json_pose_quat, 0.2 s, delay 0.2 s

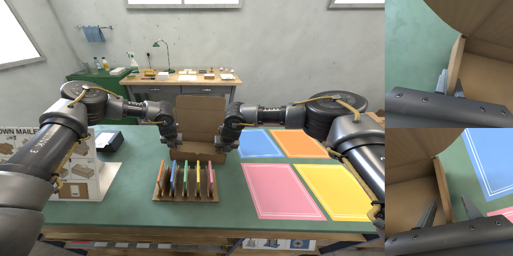R 627 -108 38, 35 -1 -94, 1 -100 2, 60. L 642 164 23, 36 1 -93, 1 -100 -1, 9. Base. Head 6 38. Camera 136 8 561, 78 8 -62, 10 -99 0
{"right": {"position": [0.627, -0.108, 0.038], "rotation": [0.009, 0.984, 0.008, 0.178], "gripper": 0.060}, "left": {"position": [0.642, 0.164, 0.023], "rotation": [0.005, -0.983, -0.004, -0.182], "gripper": 0.009}, "base": [0.000, 0.000, 0.000], "head": [0.104, 0.664]}

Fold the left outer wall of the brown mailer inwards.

{"right": {"position": [0.591, -0.105, 0.117], "rotation": [-0.006, 0.981, 0.080, 0.178], "gripper": 0.110}, "left": {"position": [0.643, 0.165, 0.019], "rotation": [0.009, -0.981, -0.004, -0.196], "gripper": 0.000}}
